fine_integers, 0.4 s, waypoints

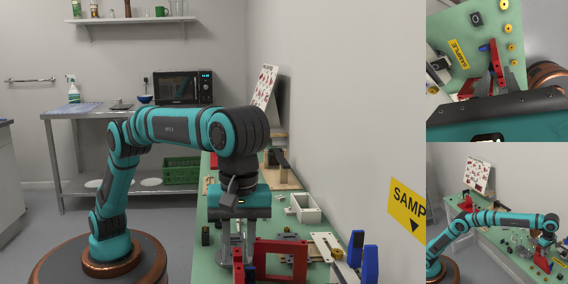R 704 -663 135, 0 0 -100, -99 -14 0, 31. Camera 761 -1204 490, -17 95 -26, 98 17 -3
70435,-66275,13536,23760,-20533,-63,3088

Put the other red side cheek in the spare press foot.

70432,-66571,6958,23941,-20348,9,3088
